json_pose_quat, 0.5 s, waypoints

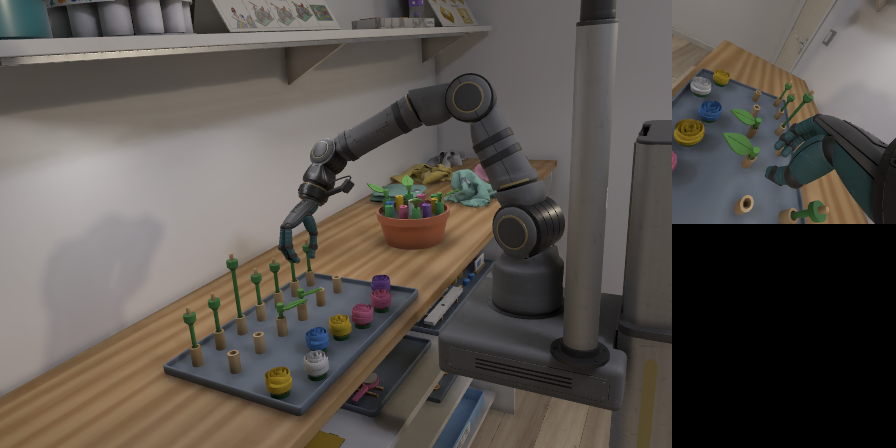R 468 167 130, -19 11 -98, 50 87 0, 23, tips 12 22 105, 20 57 105, 5 57 105. Base. Camera -167 1029 524, 51 -81 -30, -85 -51 -8
{"arm": {"position": [0.468, 0.167, 0.130], "rotation": [0.105, -0.257, -0.960, -0.029], "gripper": 0.023, "thumb": [0.012, 0.022, 0.105], "index": [0.020, 0.057, 0.105], "middle": [0.005, 0.057, 0.105]}, "base": [0.000, 0.000, 0.000]}

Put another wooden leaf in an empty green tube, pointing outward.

{"arm": {"position": [0.459, 0.205, 0.115], "rotation": [0.115, -0.227, -0.967, -0.028]}}
